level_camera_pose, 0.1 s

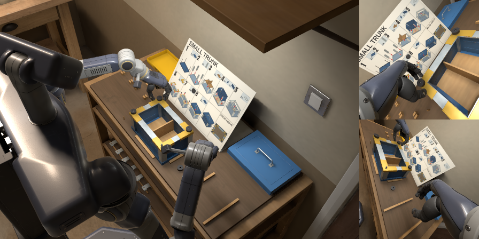R 65 1004 665, 0 100 0, 25 0 97, 34, tips 15 22 124, 23 71 126, 7 72 125, -10 40 66, -21 39 59. L -90 1082 1055, 0 100 0, -98 0 -18, 34, tips 15 -23 124, 24 -72 126, 6 -71 125, -9 -40 66, -21 -39 60. Base. Camera 1222, 0 76 65, 100 0 0
R516751416500600500525500597034t500500500i500500500m500500500r500500500l500500500 L477771514500600500402500482034t500500500i500500500m500500500r500500500l500500500 B500500500

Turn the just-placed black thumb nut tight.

Rt500500501r500500499l499500499 L478771514500600500413499451034r500500499
